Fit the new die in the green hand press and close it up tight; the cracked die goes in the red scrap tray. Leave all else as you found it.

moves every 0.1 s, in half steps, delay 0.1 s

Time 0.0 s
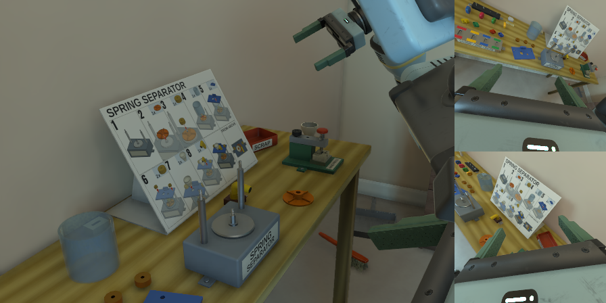C523 R545551509411546491469458586110e629593523 L518561314444552564562475575110e571599246

hold
R500496500 L500496500
R502484499e493490501 L500484500e494488502
R503468500e488478501 L502468499e492476503
R501456502e488464501 L502456499e494462502
R500448500500500500500e490454503 L500448500500500500500e493452498
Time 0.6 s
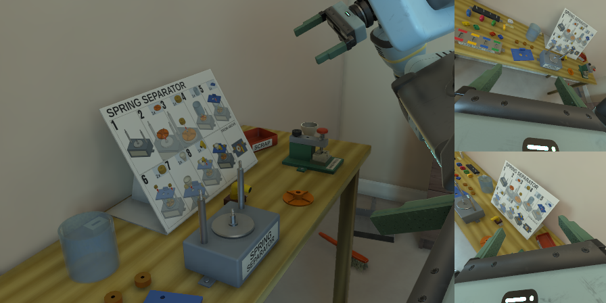C523 R545545509411545491470458586110e627588523 L519555314443552564562475575110e570594246

R502442499e491448505 L500442500e492444496
R500446500e494450505 L500446500e496448498
R500454500e497458500 L500454500501500502500e498458501
R500458500e497460500 L501458502e500460503
R500456500e497460500 L501458502e498458501
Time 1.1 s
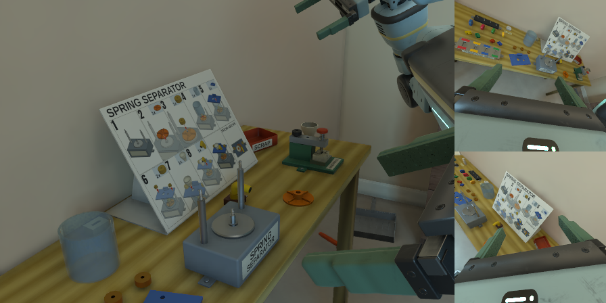C523 R545531508411545491470458586110e625575524 L519541314443551565562475574110e569580246

R500456500e497460500 L500456500e498456501
R500458500e499460498 L499456498e498456501
R498464501e499466496 L499464498e501464504
R498480501e499480493 L498480501499500498500e503478508
R498494501e498492494 Le501490507
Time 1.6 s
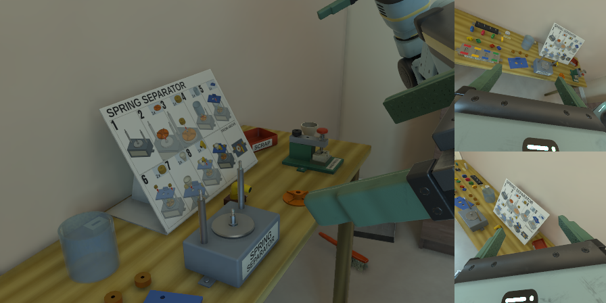C523 R545521508411545491470458585110e625565524 L519531314443551564562475575110e569571247

Re498500497 L498502501
hold
R500496500500500500500 L502496499500500500500
hold
R500498500 L500498500
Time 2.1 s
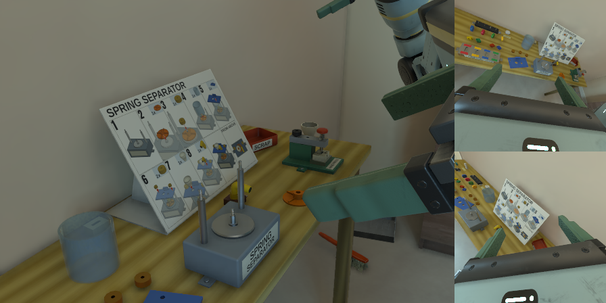C523 R545521509412546490469458585110e624566523 L518531314444552564562475575110e569571247

Re487504500
Re472510499
Re466514499
R500500500e465512497
Re464512496
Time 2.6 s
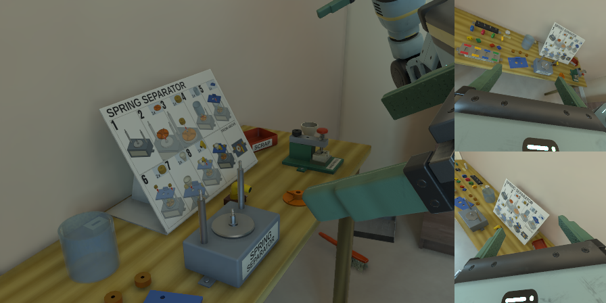C523 R545521508411546490469458585110e620567523 L518531314444552564562475575110e569571247

Re461512495
Re459512496
R500500500500502500460e461510495 L500500500500500500460
R491508492498502497460e482504496 L489506506499500498500
R477518480498504494460e512494503 L474516515496498498500
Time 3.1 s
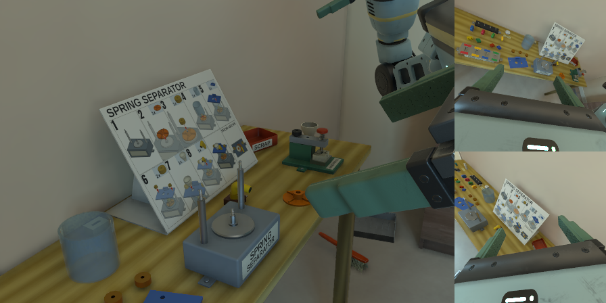C523 R544522508412546491470459586094e609571522 L518531315444552564561475575088e569570247

R456534466499508488460e523484507 L457528526495496497500
R440546453498510484470 L445536533493496495500
R430552446494510482500e503464513 L438540538491496495500
R428554444494510482500e492454516 L440544540491496495500
R437548448495510484500e494440518 L450538539492496496500
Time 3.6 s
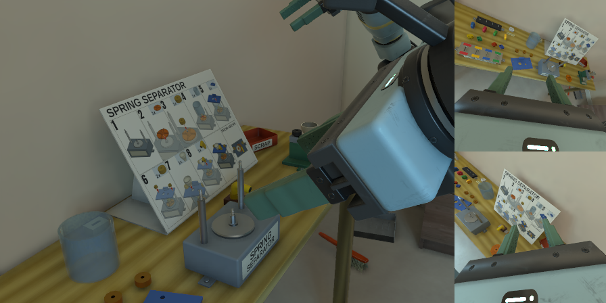C523 R528534496419558496471466590050e611563525 L503541324444560558558478579070e568558243

R449542454496510488500e487444513 L458532538493496495500
R455538459496508488500e464468506 L466528537495496497500
R454538457495508487500e434492496 L468530537495496497500
R452540451495508487500e408514483 L469532542493496495500e490342516
R450544445496508485500 L471536548492494493500e470346539
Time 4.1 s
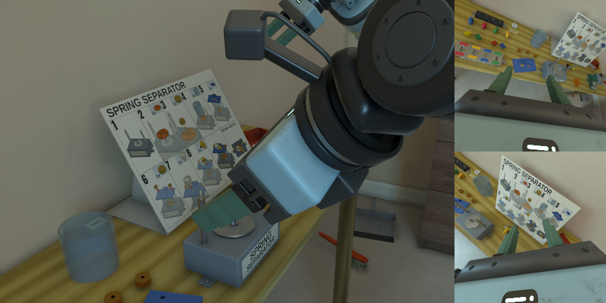C523 R515545483427568500475473593050e598556525 L494550333444566551553481582070e567524242

R450548435495510484500e397518466 L476540560489494493500
R449550425494512482500e402502462 L482542568488494491500
R454550422494512479500e410486463 L492542575484494490500
R460548422494512477500e415474462 L501542576483492488500
R469542428493516475500e425466462 L511538575483490488500e424440608
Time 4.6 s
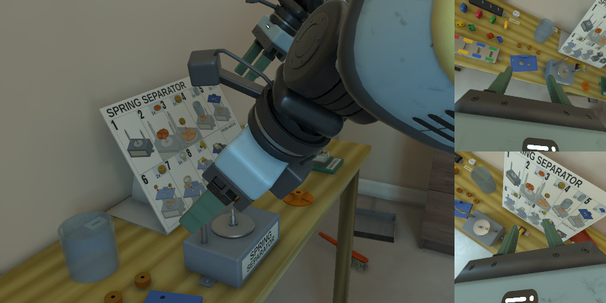C523 R503558464441580504481481596050e572556515 L489561351448576538547489588070e549491266

R477540432491518472500e430464459 L519534574481490489500e425468599
R481538431491518469500e433464456 L527530570481492489500e429490591
R484536431491518469500e437466452 L529528563484492490500e436504580
R487532429491518469500e441464450 L524518550487494493500e450510562
R489532427491518469500e447464448 L516512533491496495500e464516541
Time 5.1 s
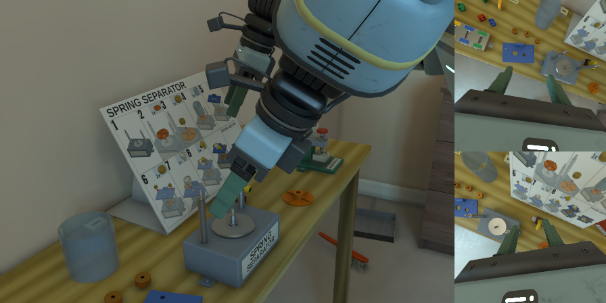C523 R498568445466594506495492600050e554546503 L496569369452585521539499592070e532488289

R492532425490518467500e450464445 L510506515e480514520
R495528425491518469500e455464446 L504502505
R497526428491516472500e462466448 L500500500500500500500
R499522437492514476500e468470449
R499514453494512482500e478476462
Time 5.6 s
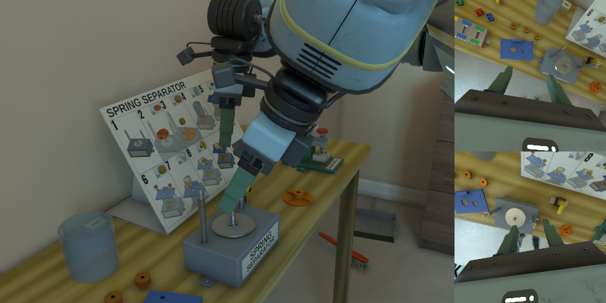C523 R496575426494600502510499600050e543537488 L497569371453586519537500593070e529489292

R500510467495508487500e486486475
R500506484497504492500
hold
R500500500
hold
B500500499
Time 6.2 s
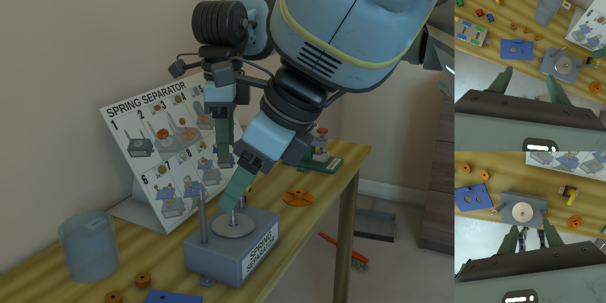C523 R496577422500600500514500599050e541535485 L497569371453586519537500593070e529490291

B501498493
B503494482
B506489468
B508485455
B509481444
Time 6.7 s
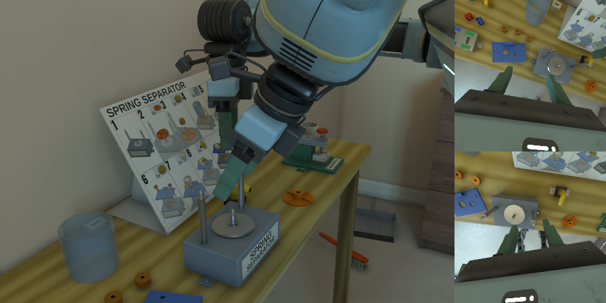C523 R499577437500600500522500598050e549535495 L495570386455586523545500589070e521490304

B510478436
B511476429
B512475426
B512474423
B512474424
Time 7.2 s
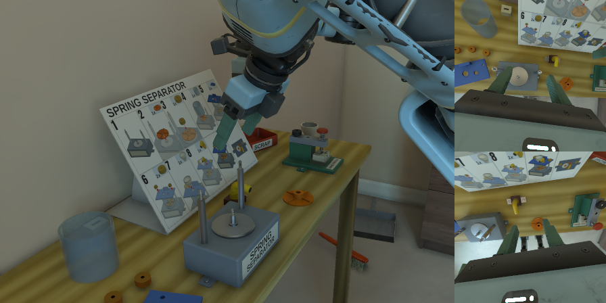C523 R516577480500600500547500588050e579535523 L498570432463587534567500574070e501490346

B511476429
B511478435
B509481443
B508485453
B506488464
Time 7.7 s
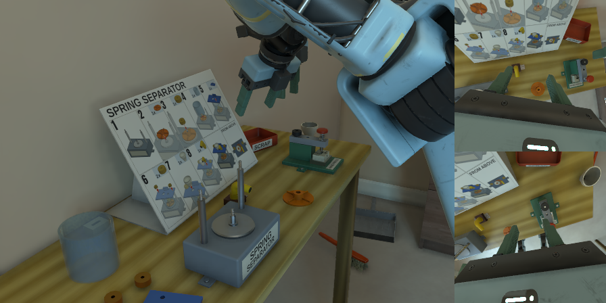C523 R539577513500600499566500575050e610535540 L511570471472587541582500557070e494490386

B504492477
hold
hold
L499500496
hold
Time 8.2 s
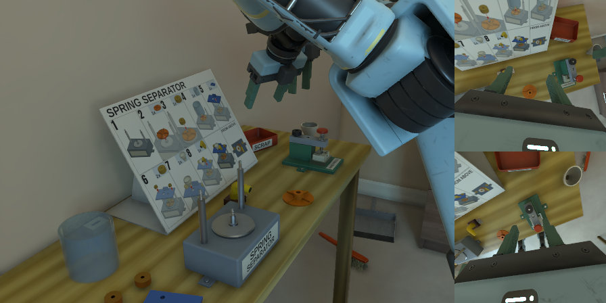C523 R544577517500600500569500573050e616535543 L514570476473587542585500553070e494490393

hold
hold
hold
hold
R500506500500508500500 L485498487501500502500e484518477
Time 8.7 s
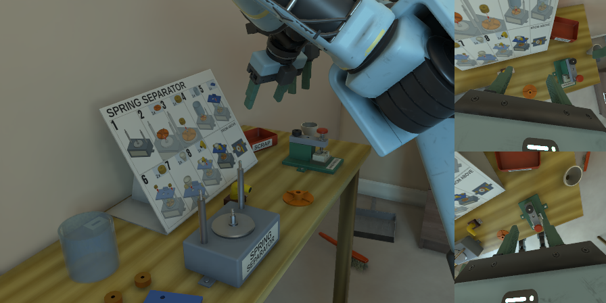C523 R544577518500600500569500572050e616535543 L514570476473587542585500553070e494490393

R498512501500516500500 L465496471504498502500e471536449
R497520500500526500500 L443494453507496505500e470538419
R497524500500532500500 L429490441508496507500e478536398
R500528500500536500500 L424488432508496507500e489536382
R498526501500538500500 L425488429509496505500e498542377
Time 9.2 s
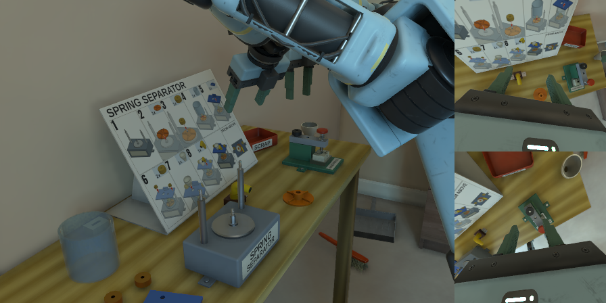C523 R543582518500600500585500553050e616538543 L499568463469583546583500556070e488499370

R497528500500538500500 L425488427509494505500
R496528501500538500500 L425488424508494507500
R497530502500538500500 L428488421508496507500
R498528501500538500500 L430488420509496508500
R498528501499536498500 L433488418509494508500
